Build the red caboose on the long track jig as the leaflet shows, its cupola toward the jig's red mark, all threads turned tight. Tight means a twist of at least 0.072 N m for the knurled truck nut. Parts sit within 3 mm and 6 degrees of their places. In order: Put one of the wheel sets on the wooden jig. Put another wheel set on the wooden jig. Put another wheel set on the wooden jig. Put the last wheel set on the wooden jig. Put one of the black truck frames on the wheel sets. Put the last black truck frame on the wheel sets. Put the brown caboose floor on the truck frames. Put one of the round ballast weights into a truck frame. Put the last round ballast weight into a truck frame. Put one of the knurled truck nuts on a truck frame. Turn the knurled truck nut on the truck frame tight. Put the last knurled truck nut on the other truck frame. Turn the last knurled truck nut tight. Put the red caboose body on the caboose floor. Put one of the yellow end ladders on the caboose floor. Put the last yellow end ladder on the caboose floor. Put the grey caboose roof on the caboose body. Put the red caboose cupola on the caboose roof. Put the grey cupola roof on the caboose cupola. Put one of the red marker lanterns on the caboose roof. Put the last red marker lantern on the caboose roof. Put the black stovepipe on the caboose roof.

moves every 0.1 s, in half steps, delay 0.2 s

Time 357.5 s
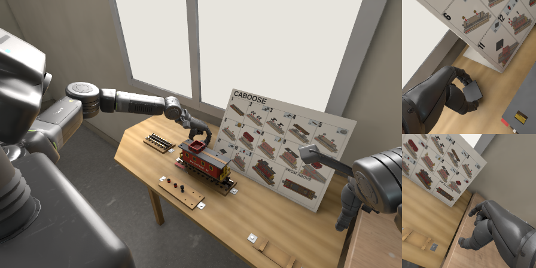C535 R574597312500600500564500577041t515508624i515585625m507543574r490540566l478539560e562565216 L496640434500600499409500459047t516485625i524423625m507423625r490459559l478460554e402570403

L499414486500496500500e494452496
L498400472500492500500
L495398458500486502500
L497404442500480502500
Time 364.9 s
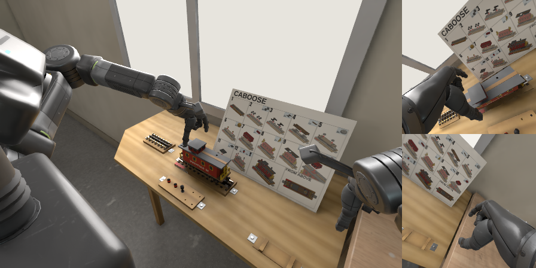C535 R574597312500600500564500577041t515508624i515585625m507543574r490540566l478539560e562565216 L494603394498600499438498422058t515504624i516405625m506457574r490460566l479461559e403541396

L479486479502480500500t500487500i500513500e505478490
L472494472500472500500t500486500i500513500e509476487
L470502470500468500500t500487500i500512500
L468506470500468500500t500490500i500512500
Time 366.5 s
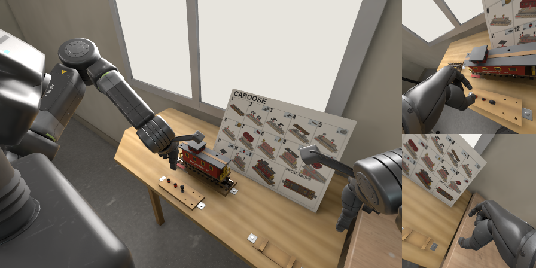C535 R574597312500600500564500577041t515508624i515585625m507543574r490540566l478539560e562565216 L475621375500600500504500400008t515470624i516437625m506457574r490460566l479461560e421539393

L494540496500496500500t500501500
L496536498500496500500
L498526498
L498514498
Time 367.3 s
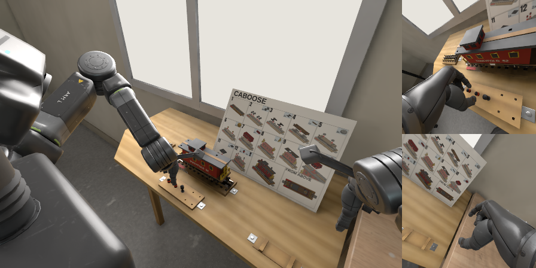C535 R574597312500600500564500577041t515508624i515585625m507543574r490540566l478539560e562565216 L475633373500600501509501400012t515472624i515434625m506457574r490460566l479461560e427547394

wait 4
L496510500498500500500
L496522500e506508502
L496528502
L498526502t500498500i500503500
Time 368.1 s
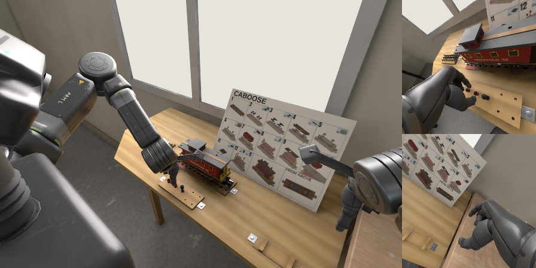C535 R574597312500600500564500577041t515508624i515585625m507543574r490540566l478539560e562565216 L474635373500600499509500400012t515472624i515434625m506457574r490460566l479461560e427548394

L498520500t500495500i500505500
L498512500i500505500
L498504500t500496500i500505500
Lt500496500i501505500
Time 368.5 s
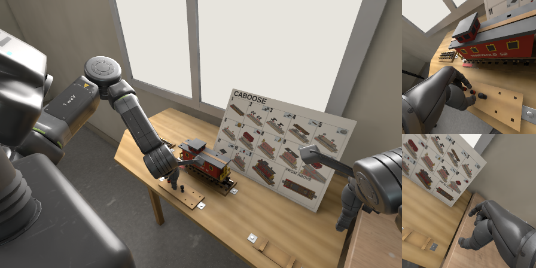C535 R574597312500600500564500577041t515508624i515585625m507543574r490540566l478539560e562565216 L474640373500600500509500400008t515470624i515437626m506457574r490460566l479461560e429550395

Li501506500
Lt500496500i501506500
Lt500498499i500503499
Lt501495498i501505497m500500497r500500497l500500497
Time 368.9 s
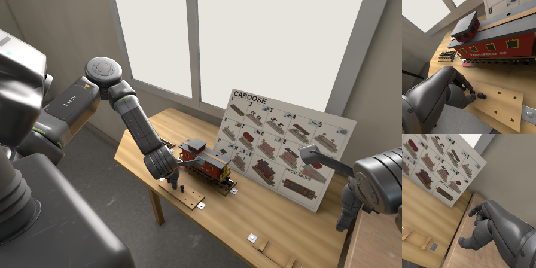C535 R574597312500600500564500577041t515508624i515585625m507543574r490540566l478539560e562565216 L474640374500600500509500400002t515467625i516442626m506457574r490460566l479461560e429551395

Ll501500497
Lt501492498i501507498m500500497r500500497
Lm500500497r500500497l501499498
Lm500500497l500500498
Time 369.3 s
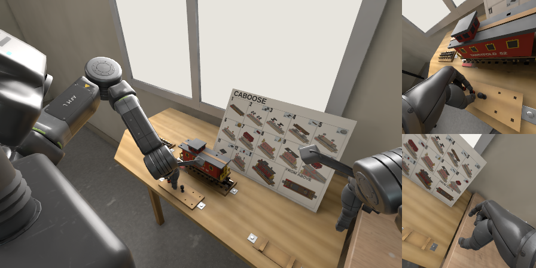C535 R574597312500600500564500577041t515508624i515585625m507543574r490540566l478539560e562565216 L474640374500600500509500400001t515466624i516443625m506456571r490460563l479461557e429551395

Li501508498m500500497r500500497l500500498
Lm500500497r500499498l500500498
hold
hold
L498492500
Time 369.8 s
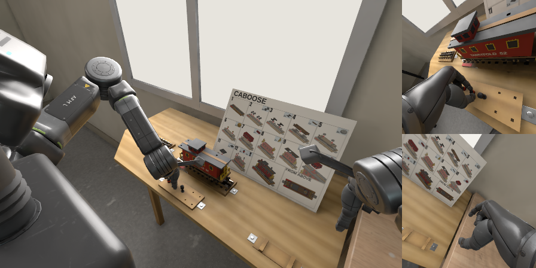C535 R574597312500600500564500577041t515508624i515585625m507543574r490540566l478539560e562565216 L474640374500600500509500400001t515466624i516443626m506456567r490459560l479460554e429551395

L498484500
L498476498
L496472498
L496462500
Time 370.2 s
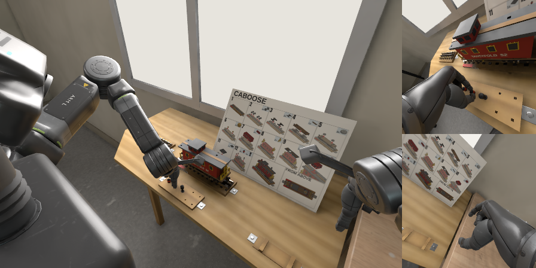C535 R574597312500600500564500577041t515508624i515585625m507543574r490540566l478539560e562565216 L474638374500600500509500400001t515466624i516443626m506456567r490459560l479460554e429550395

L498452506
L504438528e462460496
L507428554e446460497
L510418574e436458496
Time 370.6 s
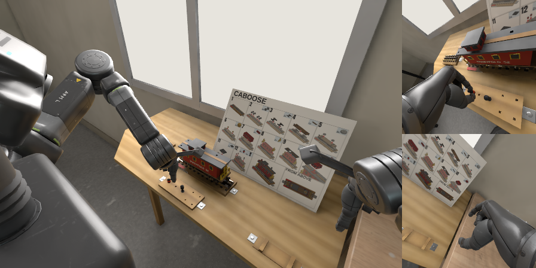C535 R574597312500600500564500577041t515508624i515585625m507543574r490540566l478539560e562565216 L475628375500600500508500400001t515466624i516443626m506456567r490459560l479460554e423544394

L511418579502500500500e440470498
L513420583e452476495
L513434581
L510464566
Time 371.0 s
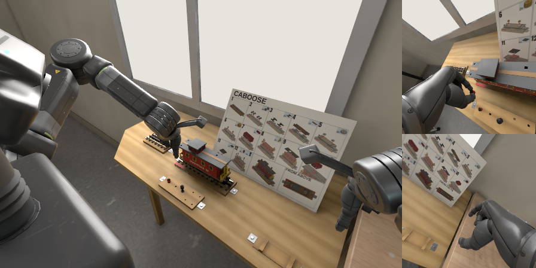C535 R574597312500600500564500577041t515508624i515585625m507543574r490540566l478539560e562565216 L477614389500600500509500400001t515466624i516443626m506456567r490459560l479460554e413538394

L505496546502500500500
L501516522
L498520508
L498514500
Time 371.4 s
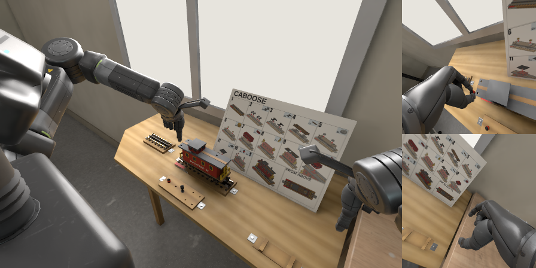C535 R574597312500600500564500577041t515508624i515585625m507543574r490540566l478539560e562565216 L479609401499600501509501400001t515466624i516443626m506456567r490459560l479460554e408538394

L498510498
hold
hold
hold
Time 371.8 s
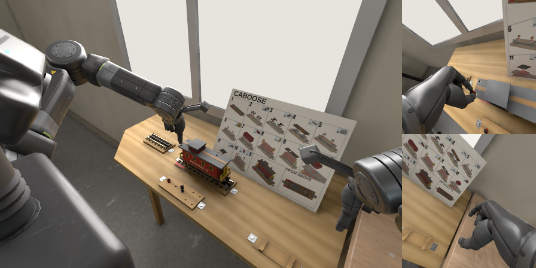C535 R574597312500600500564500577041t515508624i515585625m507543574r490540566l478539560e562565216 L480611401499600501509501400001t515466624i516443626m506456567r490459560l479460554e409539395

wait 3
L496500498502500498500
L496504498506500496500
L496508498
L496508500
L498508500
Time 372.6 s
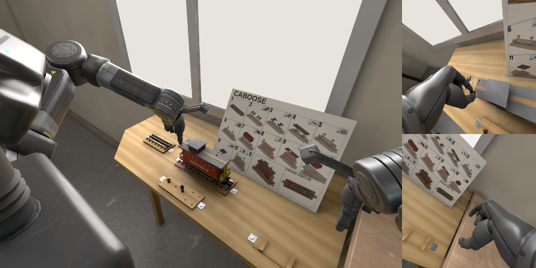C535 R574597312500600500564500577041t515508624i515585625m507543574r490540566l478539560e562565216 L479612401501600503509503400001t515466624i516443626m506456567r490459560l479460554e409539395

L498506500
L498504500
L496502500
hold
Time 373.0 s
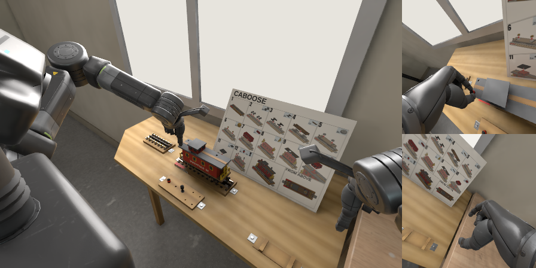C535 R574597312500600500564500577041t515508624i515585625m507543574r490540566l478539560e562565216 L479614401501600504509504400001t515466624i516443626m506456567r490459560l479460554e409540395

hold
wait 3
L498500500
L498502500t500495499i501506498r500499499
Lt500498500i500502500r500500499
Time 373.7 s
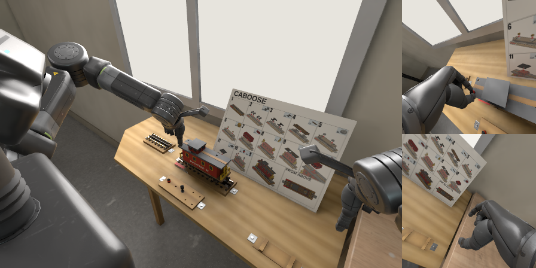C535 R574597312500600500564500577041t515508624i515585625m507543574r490540566l478539560e562565216 L479614401501600504509503400001t515466624i516443626m506456567r490459560l479460554e409540395

Lt500501500i500499500r500501500
Li500498500r500500501
Lt500502499i500498499
Lt500502500i499497500
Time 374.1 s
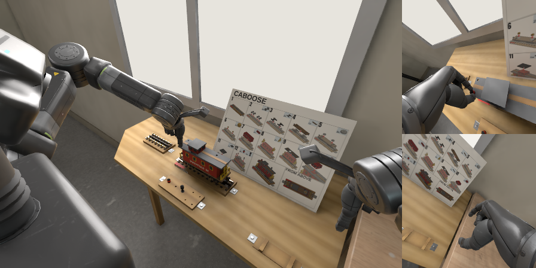C535 R574597312500600500564500577041t515508624i515585625m507543574r490540566l478539560e562565216 L479615401501600504509503400002t515467625i516442626m506456567r490459559l479460554e409540395

Lt500504500i499496500
Lt500503500i499495500m500500502r500501501l500500502
Lt500501500r500501503l500501502
Li500498500m500500502r500501504l501501503
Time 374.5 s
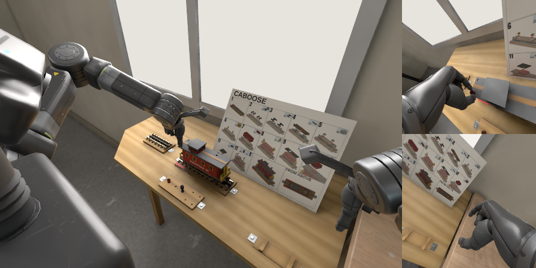C535 R574597312500600500564500577041t515508624i515585625m507543574r490540566l478539560e562565216 L479615401501600504509503400007t515470624i515439626m506456567r490459560l479460554e409540395

Lm500500502r500500504l501501503
L498492498m500500502r500500502l500500502
L498484498m500500502r500500502l500500502
L498474498m500500502
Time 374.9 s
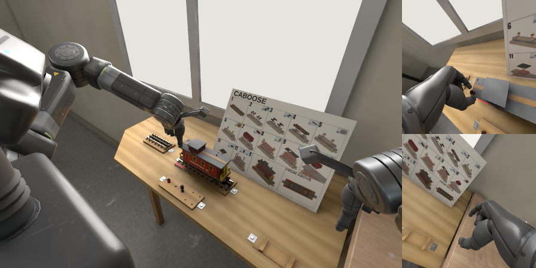C535 R574597312500600500564500577041t515508624i515585625m507543574r490540566l478539560e562565216 L479615401501600504509503400009t515470624i515436626m506456569r490460564l479461558e409540395

L498470498m500500502e494482492
L498472500m500500502e496484492
L498478500m500500502e496488494
L496486500m500500502
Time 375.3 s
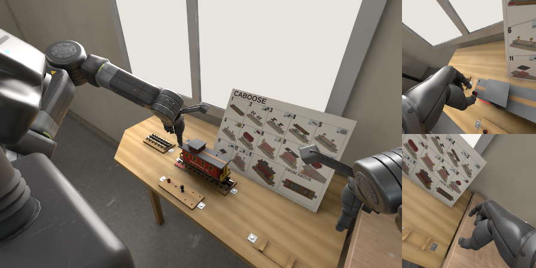C535 R574597312500600500564500577041t515508624i515585625m507543574r490540566l478539560e562565216 L480610401501600504509504400009t515470624i515436626m506457572r490460566l479461559e408537394

hold
hold
hold
hold
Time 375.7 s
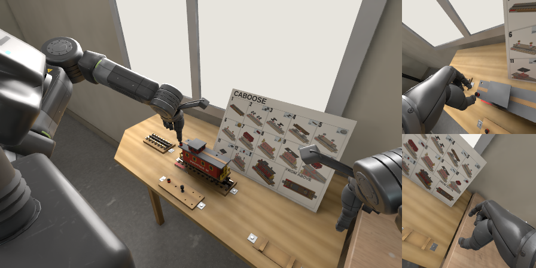C535 R574597312500600500564500577041t515508624i515585625m507543574r490540566l478539560e562565216 L479607401501600504509503400009t515470624i515436626m506457574r490460566l479461559e408537394

L496480494500512500500t500502500i499498499
L493462488500526502500
L487466483500542502500t500502500i500498500
L485488477500556502500
L482508475498562502500e434516504
